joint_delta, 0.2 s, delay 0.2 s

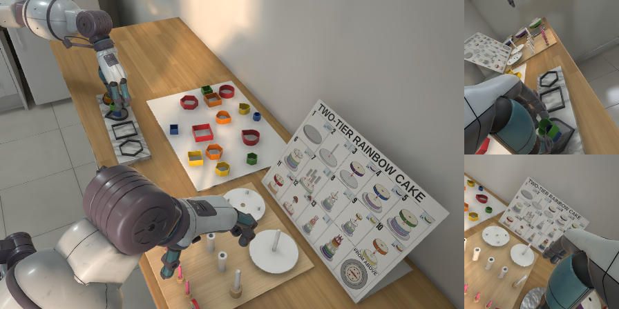R joints 130 100 -58 114 -85 87 -165, 518 -584 1127, 0 0 -100, 100 0 0, 119, tips 21 -14 152, 30 130 154, 6 130 155. L joints 127 64 -83 120 113 -62 -31, 609 159 930, 0 -3 -100, -12 99 -3, 25, tips 22 -34 153, 35 -83 155, 9 -76 152. Torso joints 281. Base. Camera 339 -887 1711, 42 58 -70, 84 -54 6

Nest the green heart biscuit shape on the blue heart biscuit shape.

Rt500500500i500500500 L490501497502489510503485t503491498i498509498m500500500 B500500500
